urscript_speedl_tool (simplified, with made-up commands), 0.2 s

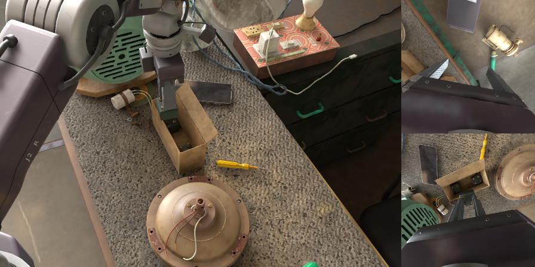R -37 644 563, 2 100 0, 29 0 -96, 25. L -436 502 530, 0 100 0, -94 0 33, 110. Camera 829, 4 81 59, 100 -5 0

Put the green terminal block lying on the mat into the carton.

right: speedl(in_tool([0.079, -0.007, 0.058, 0.01, -0.01, -0.48]), a=5)
right: rq_move(255)
left: speedl(in_tool([0.000, 0.000, 0.000, 0.00, 0.00, 0.00]), a=5)
left: rq_move(0)
